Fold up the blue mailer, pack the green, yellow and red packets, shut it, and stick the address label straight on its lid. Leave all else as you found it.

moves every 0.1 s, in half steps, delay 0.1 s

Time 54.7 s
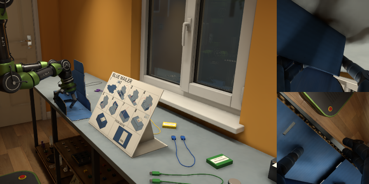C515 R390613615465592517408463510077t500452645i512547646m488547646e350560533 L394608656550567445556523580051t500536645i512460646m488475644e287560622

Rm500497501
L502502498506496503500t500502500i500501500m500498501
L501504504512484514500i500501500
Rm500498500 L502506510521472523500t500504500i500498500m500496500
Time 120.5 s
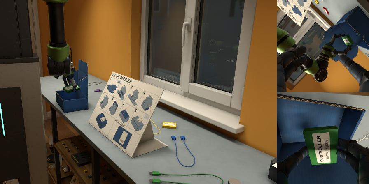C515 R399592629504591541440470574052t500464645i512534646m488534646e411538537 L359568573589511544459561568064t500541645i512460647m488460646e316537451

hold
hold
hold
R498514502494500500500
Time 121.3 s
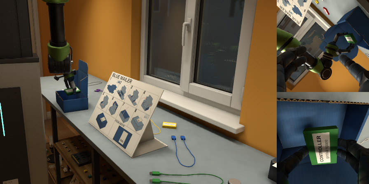C515 R399598630506594534443475579052t500464645i512534646m488534646e409536544 L359568573589511544459560568064t500541645i512460647m488460646e316537451

R496592504458516489500
R498582502462516489500
R500562498472510491500
R502542496t500509499i500492499m500493499
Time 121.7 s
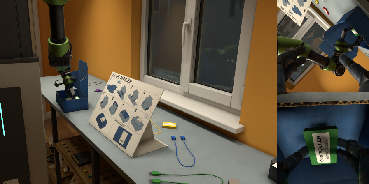C515 R399613631513598513449496586052t500464645i512534646m488534646e404529561 L359568573589511544459561568064t500541645i512460647m488460646e316537451

Rt500501500i500499500m500499500
R500508496t500499500i500501500m500501500
Rt500498500i500503500m500503500
Rt500497500i500504500m500504500
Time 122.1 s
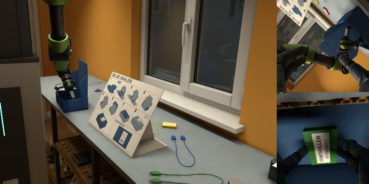C515 R399616631515598509450500587055t500462645i512534646m488535646e403528565 L359568573589511544459560568064t500541645i512460647m488460646e316537451

Ri500504500
Rt500498500i500504501
Ri500505501
R500502496500500500500i500506501m500501500
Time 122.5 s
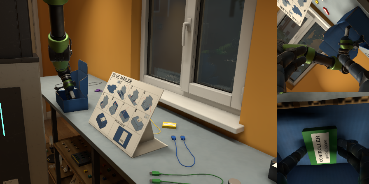C515 R399616631515598509450500587060t500460645i512535646m488538646e403528565 L359568573589511544459560568064t500541645i512460647m488460646e316537451

Ri500507501
Ri500508501
R500502498i500508501
Ri500508501
Ri500508501
Ri500509501
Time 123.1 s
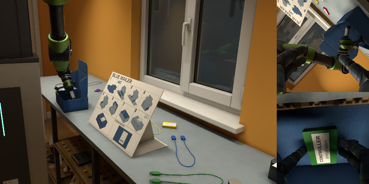C515 R399616631515598509450500587061t500459645i512537646m488538646e403528564 L359568573589510544459560568064t500541645i512460647m488460646e316537451

R500490498504498502500t500494500i500516501m500507500
R500464498516494506500t500491500i500520500m500510500
R502434494526490508500i500518499
R504406490536486509500i500502500
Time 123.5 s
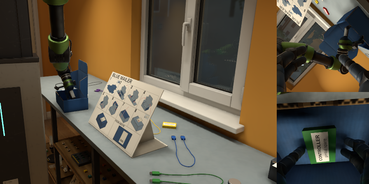C515 R399613631512598515448494585081t500452645i512555646m488546647e405531558 L358568573589511544459561568064t500541645i512460647m488460646e316537451

R510382482544482511500i500495500
R516364476548478509500i500492500
R521354468548476505500
R525350462546476499500i500497500
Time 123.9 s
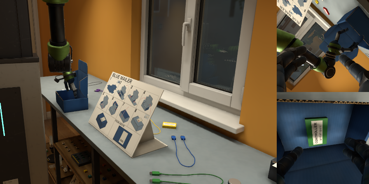C515 R400594629504592538441472575081t500451645i512549646m488548646e411538538 L359568573589510544459560568064t500541645i512460647m488460646e316537451

R529352455544480495500
R533356447542484491500
R541364437540496491500
R553376427538506493500
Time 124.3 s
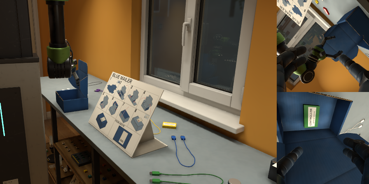C515 R405572622502581558433458562080t500451645i512548646m488548646e416540520 L359568573589510544459560568064t500541645i512460647m488460646e316537451

R573394423532514489500
R595412424524518484500
R615430432514518474500
R627442442501516464500
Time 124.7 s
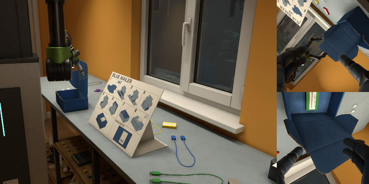C515 R418557611513572569435454560080t500451645i512548646m488548646e420538505 L359568573589510544459560568064t500541645i512460647m488460646e316537451

R633450449491514458500
R637454453485514456500
R639456455479516458500
R639458455475520460500
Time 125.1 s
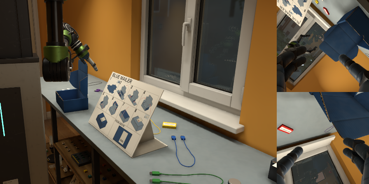C515 R439549604532570563431472567080t500451645i512548646m488548646e418538501 L359568573589510544459560568064t500541645i512460647m488460646e316537451

R639458455471524467500
R641464455470528477500
R643478453472534489500
R645494453478538500500
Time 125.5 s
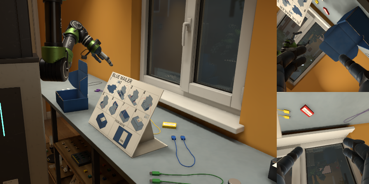C515 R461544597549573547438492578080t500451645i512548646m488548646e415539507 L359568573589510544459560568064t500541645i512460647m488460646e316537451

R643518451484540512500
R641536449490542520500
R637550449494542526500
R635558447497542528500
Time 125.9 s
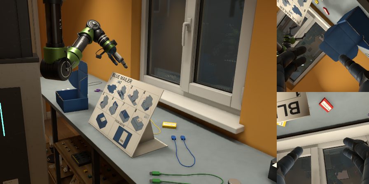C515 R483548590551580531457493590080t500451645i512548646m488548646e415540518 L359568573589511544459560568064t500541645i512460647m488460646e316537451

R633562449497540528500
R633564449497540528500
R633564449499540528500
R633564449498540526500
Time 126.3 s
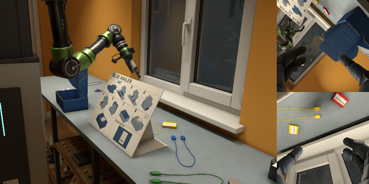C515 R506560582542589518481489597080t500451645i512548646m488548646e423539528 L359568573589511544459560568064t500541645i512460647m488460646e316537451

R633564447496538526500
R631566448496538526500
R625572446495538528500
R615582442491538532500
